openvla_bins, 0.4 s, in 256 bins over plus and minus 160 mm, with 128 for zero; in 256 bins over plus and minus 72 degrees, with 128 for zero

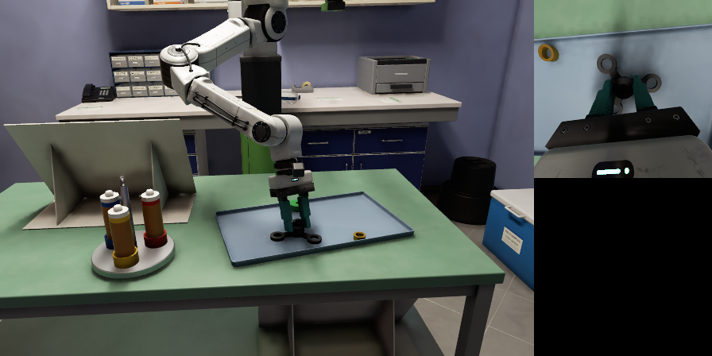R 72 110 923, 15 99 5, -92 16 -35, 35. Base. Camera 470, -2 -93 -36

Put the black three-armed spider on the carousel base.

90 94 107 128 137 131 69 128 128 128
